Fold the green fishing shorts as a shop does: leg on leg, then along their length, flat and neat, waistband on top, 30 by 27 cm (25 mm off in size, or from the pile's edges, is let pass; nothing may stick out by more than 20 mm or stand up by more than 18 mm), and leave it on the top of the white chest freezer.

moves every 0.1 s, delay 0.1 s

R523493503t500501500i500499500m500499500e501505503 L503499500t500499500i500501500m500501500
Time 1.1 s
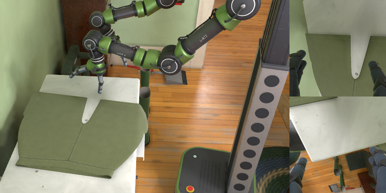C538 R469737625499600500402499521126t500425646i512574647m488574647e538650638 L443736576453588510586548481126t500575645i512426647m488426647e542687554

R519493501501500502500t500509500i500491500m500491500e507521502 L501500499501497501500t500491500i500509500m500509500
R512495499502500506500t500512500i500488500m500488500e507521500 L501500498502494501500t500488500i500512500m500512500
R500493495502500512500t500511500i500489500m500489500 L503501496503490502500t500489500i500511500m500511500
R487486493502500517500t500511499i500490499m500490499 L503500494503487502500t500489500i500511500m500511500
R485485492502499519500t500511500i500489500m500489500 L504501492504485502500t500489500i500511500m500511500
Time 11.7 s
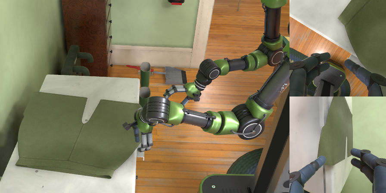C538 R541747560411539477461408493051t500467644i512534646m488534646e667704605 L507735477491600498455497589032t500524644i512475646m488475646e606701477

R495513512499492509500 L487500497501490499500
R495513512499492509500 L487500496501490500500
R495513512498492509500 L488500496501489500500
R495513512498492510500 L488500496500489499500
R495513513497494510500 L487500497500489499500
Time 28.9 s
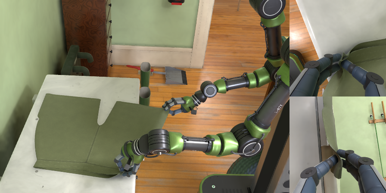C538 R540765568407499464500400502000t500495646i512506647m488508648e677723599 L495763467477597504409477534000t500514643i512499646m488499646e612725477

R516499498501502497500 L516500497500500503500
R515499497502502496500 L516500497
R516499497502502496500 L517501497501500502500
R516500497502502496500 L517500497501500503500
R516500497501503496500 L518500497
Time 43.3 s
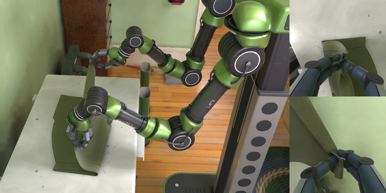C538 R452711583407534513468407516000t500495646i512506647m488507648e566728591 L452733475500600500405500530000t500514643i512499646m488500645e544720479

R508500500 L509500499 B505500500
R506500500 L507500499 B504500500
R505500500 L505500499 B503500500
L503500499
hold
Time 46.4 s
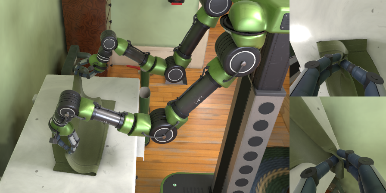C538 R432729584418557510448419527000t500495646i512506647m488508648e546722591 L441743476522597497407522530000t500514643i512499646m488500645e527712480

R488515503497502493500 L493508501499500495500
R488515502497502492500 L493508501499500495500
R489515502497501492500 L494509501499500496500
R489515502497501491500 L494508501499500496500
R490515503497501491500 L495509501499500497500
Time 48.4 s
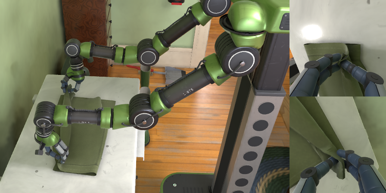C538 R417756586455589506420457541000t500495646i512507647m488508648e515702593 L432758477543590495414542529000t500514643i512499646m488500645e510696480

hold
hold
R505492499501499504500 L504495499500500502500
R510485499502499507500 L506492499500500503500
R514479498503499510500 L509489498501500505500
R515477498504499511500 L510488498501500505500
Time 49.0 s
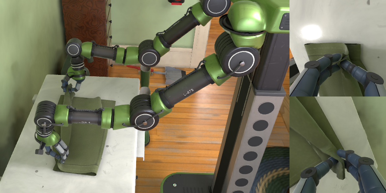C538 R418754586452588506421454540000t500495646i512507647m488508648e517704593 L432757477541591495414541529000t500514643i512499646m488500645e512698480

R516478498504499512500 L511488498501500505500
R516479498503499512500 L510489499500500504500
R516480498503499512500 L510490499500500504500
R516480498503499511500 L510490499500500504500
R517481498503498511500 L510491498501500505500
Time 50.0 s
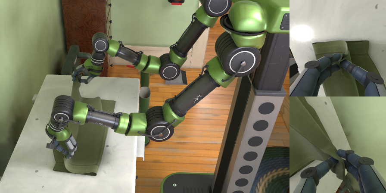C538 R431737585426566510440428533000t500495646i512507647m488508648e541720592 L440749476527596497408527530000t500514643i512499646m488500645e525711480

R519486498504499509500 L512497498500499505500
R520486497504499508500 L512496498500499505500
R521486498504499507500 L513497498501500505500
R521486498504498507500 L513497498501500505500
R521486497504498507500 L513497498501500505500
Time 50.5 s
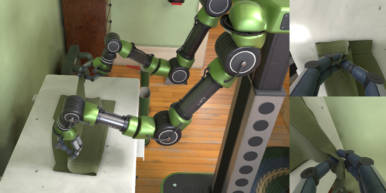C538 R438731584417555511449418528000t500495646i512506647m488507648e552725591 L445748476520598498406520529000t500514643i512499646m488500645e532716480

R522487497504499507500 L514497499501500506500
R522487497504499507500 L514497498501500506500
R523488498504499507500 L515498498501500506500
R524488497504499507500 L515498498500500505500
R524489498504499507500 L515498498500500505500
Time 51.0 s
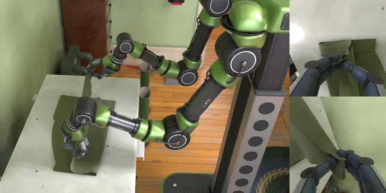C538 R447725582412546512457412522000t500495646i512506647m488507648e563728592 L450747475511599499405511530000t500514643i512499646m488500645e541720480

R524490497504499508500 L515498498501500505500
R525491497504498508500 L515499497501500506500
R526491497504498508500 L515499497501500506500
R525491498504499507500 L515499498500500505500
R518494499 L511499498500500504500
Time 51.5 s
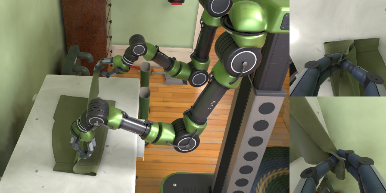C538 R457721581407535512467407516000t500495646i512506647m488507648e576730593 L456747474503600500405503530000t500514643i512499646m488500645e550724480

L506499499500500502500
hold
hold
hold
R501497501 L501497500
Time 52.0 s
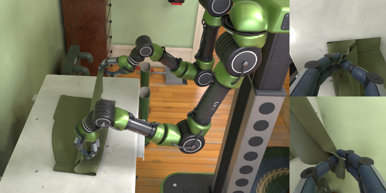C538 R462719581406531512471406514000t500495646i512506647m488507648e581730595 L458747474500600500405500530000t500514643i512499646m488500645e554725480

R501490501e499491500 L501490500e499491500
R501481501e499482500 L501481500e499482500
R501472501e498475500 L500472500e498474500
R501468501e496473499 L501468499e496472499
R501468501e496473499 L501468499e496472499
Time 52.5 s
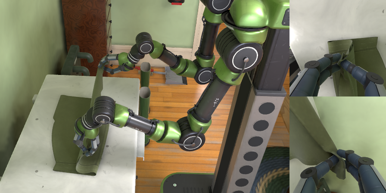C538 R462714581406531512471405514000t500495646i512506647m488507648e581725595 L458742474500600500405500530000t500514643i512499646m488500645e554721480

R500470500e497473499 L501470499e497473500
R500475500e500474500 L500475500e499473500
R500482501e503476501 L500482500e501476500
hold
hold
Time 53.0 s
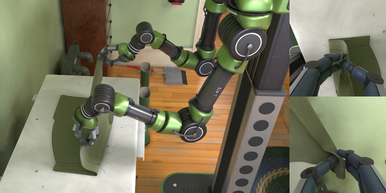C538 R462702581406531512470406514000t500495646i512506647m488507648e580714594 L458730474500600500405500530000t500514643i512499646m488500645e553709480

hold
hold
hold
hold
R507498500501500501500 L504499499500500501500
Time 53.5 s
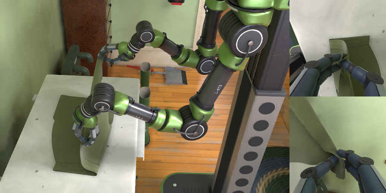C538 R462702581406531512471406514000t500495646i512506647m488507648e581712595 L458729474500600500405500530000t500514643i512499646m488500645e554708480

R512498499502499502500 L506498499500500502500
R517498498502499503500 L508498498500500503500
R518497499502499503500 L508498498500500503500
R518498499503500503500 L509499498500500503500
R518498498503500503500 L508499498500500503500
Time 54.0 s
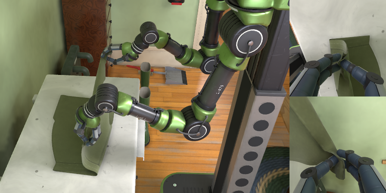C538 R466701580405529512473405512000t500495646i512506647m488507648e586712596 L460729474497600500405497530000t500514643i512499646m488500645e557709481

R518499498503500503500 L508499498500500503500
R518498498502500503500 L508499499
R518498499502500503500 L508498499501500503500
R518498499503500503500 L508499499501500503500
R518498498503499503500 L508499498501500503500
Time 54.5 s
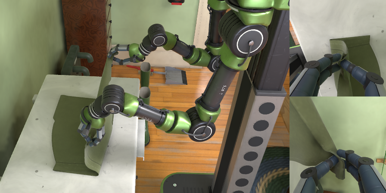C538 R473701580404524513477403508000t500495646i512506647m488507648e595711599 L463729473493600501405493530000t500514643i512499646m488500645e561710481

R518499498503499503500 L508499498500500503500
R518499498 L508499498500499503500
R518499498502500502500 L509498498500499503500
R518499498503500503500 L508498498500500503500
R517498498503500503500 L508499498
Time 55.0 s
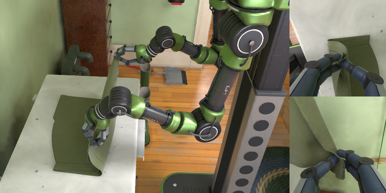C538 R481700579403520512480402505000t500495646i512506647m488507648e603710604 L466728473489599502405489529000t500514643i512499646m488500645e567711482

R512499499 L506499499500500502500
R507499500
hold
hold
hold
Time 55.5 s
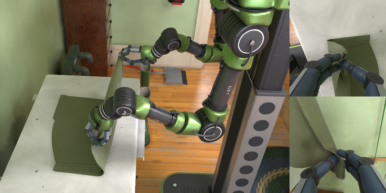C538 R485700578402517512483401502000t500495646i512506647m488507648e607708608 L468728473486599502405486530000t500514643i512499646m488500645e570711482

hold
hold
hold
hold
hold
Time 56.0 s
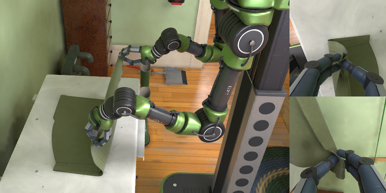C538 R485700578402517512483401502000t500495646i512506647m488507648e607708608 L468728473486599502405486530000t500514643i512499646m488500645e570711482

hold
hold
hold
hold
hold
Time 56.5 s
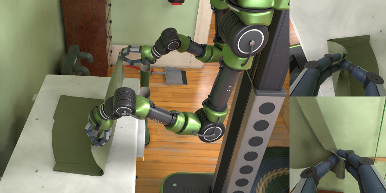C538 R485700578402517512483401502000t500495646i512506647m488507648e607708608 L468728473486599502405486530000t500514643i512499646m488500645e570711482

hold
hold
hold
hold
hold
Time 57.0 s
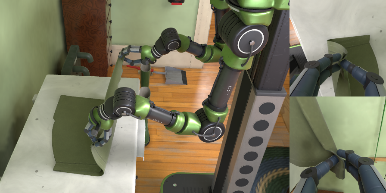C538 R485700578402517512483401502000t500495646i512506647m488507648e607708608 L468728473486599502405486530000t500514643i512499646m488500645e570711482

hold
hold
hold
hold
hold
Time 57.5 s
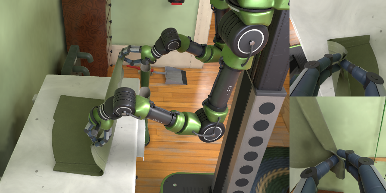C538 R485700578402517512483401502000t500495646i512506647m488507648e607708608 L468728473486599502405486530000t500514643i512499646m488500645e570711482

hold
hold
hold
hold
hold
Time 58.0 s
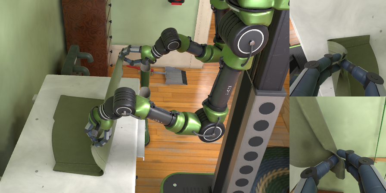C538 R485700578402517512483401502000t500495646i512506647m488507648e607708608 L468728473486599502405486530000t500514643i512499646m488500645e570711482

hold
hold
hold
R500503501 L500501500
R500507501 L500503500
R500510501 L500504500
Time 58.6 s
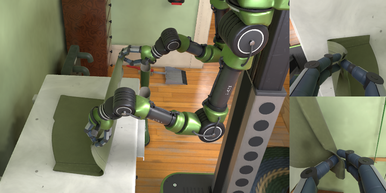C538 R485700578402517512483401502000t500495646i512506647m488507648e607708608 L468728473486599502405486530000t500514643i512499646m488500645e570711482

R500511501 L500504500
R499510500 L500504500
R498510500 L499504500
R497510501 L499504501500500499500
R497510501500500499500 L499503501
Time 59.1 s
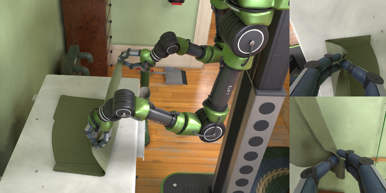C538 R484705578402517513483401502000t500495646i512506647m488507648e608708608 L468730473486599502405486529000t500514643i512499646m488500645e570711482

R496509501500500498500 L498502501500500498500
R495509501499500498500 L498502500499500498500
R494508502499500498500 L497502500499500498500
R493507502499500498500 L497502500499500498500
R492506502499500497500 L496502501500500498500
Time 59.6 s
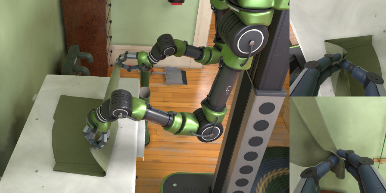C538 R482709579403520512480402503000t500495646i512506647m488507648e607708607 L467732473489599501405489530000t500514643i512499646m488500645e568711482

R491505502498501497500 L496502501500500497500
R489504502498501497500 L495502501500500497500
R488504502497501498500 L494502501499500497500
R487504502497501498500 L493502501499500498500
R488504503497501497500 L493503501499500497500
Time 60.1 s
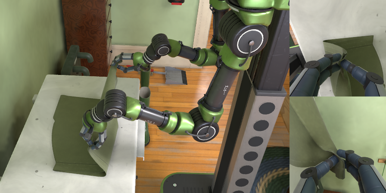C538 R477711579404524513476403506000t500495646i512506647m488507648e603710603 L464733473494600501405494530000t500514643i512499646m488500645e564710481

R488504502498500497500 L494503501500500497500
R488505503498500496500 L493502501500500497500
R487506502497500496500 L493503501499500497500
R487507502497501496500 L493504502499500497500
R487508503497501495500 L493504502499500496500
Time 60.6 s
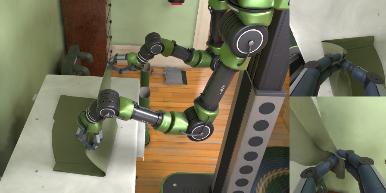C538 R471714580405530512471405510000t500495646i512506647m488507648e596711600 L461735473498600500405498530000t500514643i512499646m488500645e559709481

R487508503497501495500 L493505502499500496500
R487508503497501495500 L493505501499500496500
R487508502497501495500 L493506501500500497500
R487509502497501495500 L493506501500500497500
R487509503497501494500 L492506501500500497500
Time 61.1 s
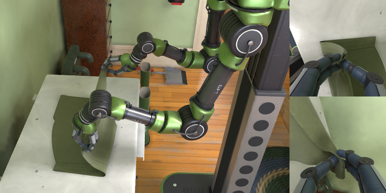C538 R465718581408537512464408514000t500495646i512506647m488507648e589712597 L458738474504600500405504530000t500514643i512499646m488500645e554708480

R487510503497501494500 L492505501499500496500
R487509503497501495500 L493506502499500496500
R487510503497501495500 L493505502499500497500
R487510502497501495500 L494506502499500497500
R488510502497501495500 L493505501499500497500
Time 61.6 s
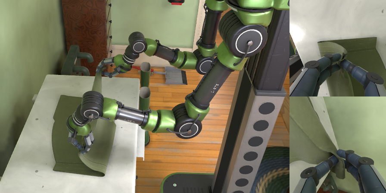C538 R459723581412545512457412518000t500495646i512506647m488508648e581712595 L454740474510600499405510530000t500514643i512499646m488500645e549706480

R488510503498501495500 L493506501500500497500
R488511503498501495500 L493506501500500497500
R487511502498501495500 L493506501500500497500
R487511502497501495500 L493506501499500497500
R487511503497501495500 L494507501499500497500
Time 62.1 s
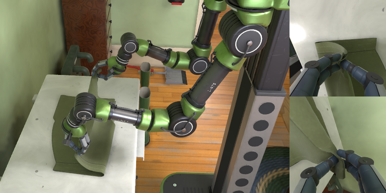C538 R453728582415552511451416522000t500495646i512506647m488508648e573712593 L451743475515599499406515530000t500513643i512499646m488500645e544704480

R487511503497501495500 L494506501499500497500
R488511503498501495500 L494506502
R488511502498501495500 L494506502500500498500
R488511502498501494500 L494506502500500497500
R487511503498501494500 L493506501499500497500
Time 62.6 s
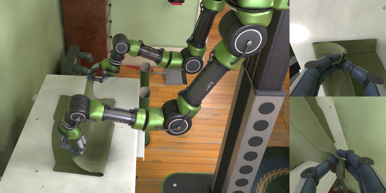C538 R447733583420559511445421525000t500495646i512507647m488508648e565711593 L448746475519598498406519530000t500513643i512499646m488500645e539702480

R487511503497501494500 L493506501499500497500
R487511502497502494500 L493506501499500498500
R487512502497502494500 L494506501500500498500
R487512503498502494500 L494506501500500498500
R487511503497501494500 L494506501500500498500
